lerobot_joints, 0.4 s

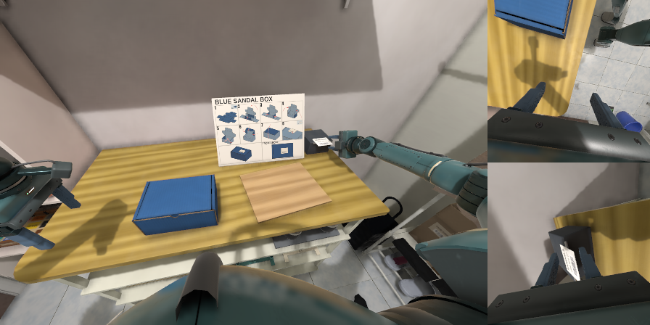R joints 60 62 -78 58 108 -11 -114, 652 -543 86, 87 -1 -50, -50 0 -87, 40. L joints 124 78 -122 120 -83 88 -51, 366 351 186, 0 0 -100, -100 2 0, 86. Torso joints 393. Base. Head -11 42. Camera 112 -16 527, 73 -14 -67, -19 -98 0
{"right_j1.pos": 60.5, "right_j2.pos": 62.3, "right_j3.pos": -78.3, "right_j4.pos": 57.6, "right_j5.pos": 107.6, "right_j6.pos": -11.3, "right_j7.pos": -113.6, "right_grip.pos": 36, "left_j1.pos": 123.9, "left_j2.pos": 77.9, "left_j3.pos": -122.1, "left_j4.pos": 119.9, "left_j5.pos": -83.5, "left_j6.pos": 87.7, "left_j7.pos": -51.3, "left_grip.pos": 78, "t1.pos": 392.7, "forward.pos": 0.0, "left.pos": 0.0, "turn_left.pos": 0.0, "pan.pos": -11.0, "tilt.pos": 42.0}

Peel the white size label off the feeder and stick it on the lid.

{"right_j1.pos": 59.9, "right_j2.pos": 61.4, "right_j3.pos": -77.1, "right_j4.pos": 56.4, "right_j5.pos": 108.5, "right_j6.pos": -11.9, "right_j7.pos": -115.4, "right_grip.pos": 0, "left_j1.pos": 123.8, "left_j2.pos": 77.8, "left_j3.pos": -122.1, "left_j4.pos": 119.9, "left_j5.pos": -83.4, "left_j6.pos": 87.7, "left_j7.pos": -51.3, "left_grip.pos": 78, "t1.pos": 392.7, "forward.pos": 0.0, "left.pos": 0.0, "turn_left.pos": 0.0, "pan.pos": -11.1, "tilt.pos": 42.0}
